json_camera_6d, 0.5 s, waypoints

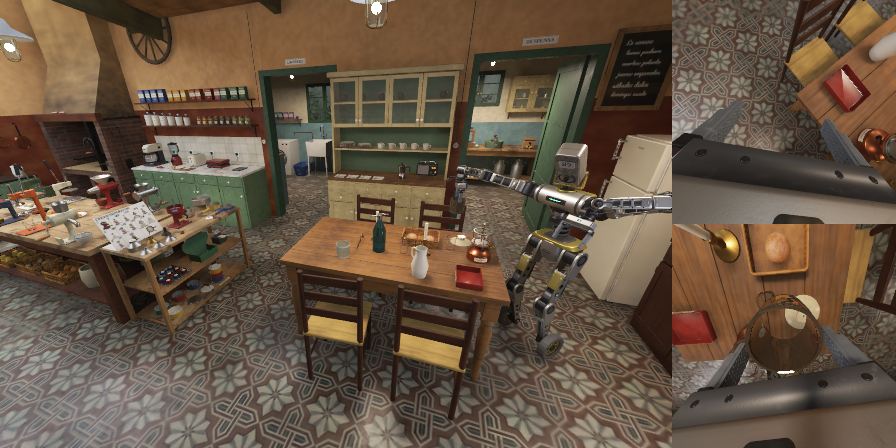R 884 -184 2022, 4 91 41, 20 -41 89, 99. L 1142 82 1383, -47 86 20, -32 -38 87, 110. Base. Camera 1084, -3 -91 -41
{"right": {"position": [0.884, -0.184, 2.022], "rotation": [-0.980, -0.047, 0.194, 0.196, -0.411, 0.890], "gripper": 0.099}, "left": {"position": [1.142, 0.082, 1.383], "rotation": [-0.821, -0.344, -0.456, -0.320, -0.383, 0.866], "gripper": 0.110}, "base": [0.000, 0.000, 0.000]}

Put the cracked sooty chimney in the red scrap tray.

{"right": {"position": [0.884, -0.185, 2.020], "rotation": [-0.980, -0.054, 0.192, 0.197, -0.414, 0.889], "gripper": 0.091}, "left": {"position": [1.142, 0.082, 1.383], "rotation": [-0.821, -0.344, -0.456, -0.321, -0.383, 0.867], "gripper": 0.110}, "base": [0.024, 0.004, 0.302]}
